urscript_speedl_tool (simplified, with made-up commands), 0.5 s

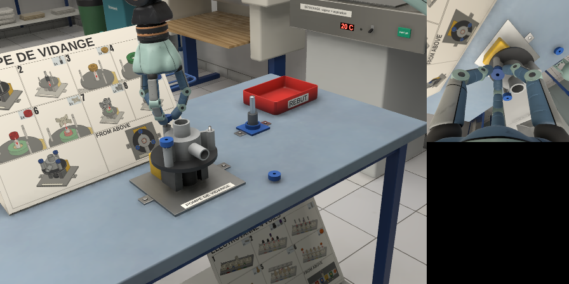R -117 379 905, 5 100 -7, 75 -9 -65, 20, tips 0 -18 146, 16 9 146, -15 9 147. Base. Camera 514, -2 44 90, 100 5 0

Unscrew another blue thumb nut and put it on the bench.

speedl(in_tool([-0.099, 0.029, -0.044, 0.03, -0.01, 1.19]), a=5)
rq_move(246)
set_thumb([0.000, 0.000, 0.000])
set_index([0.000, 0.000, 0.000])
set_middle([0.000, 0.000, 0.000])
set_base([0.000, 0.000, 0.000])
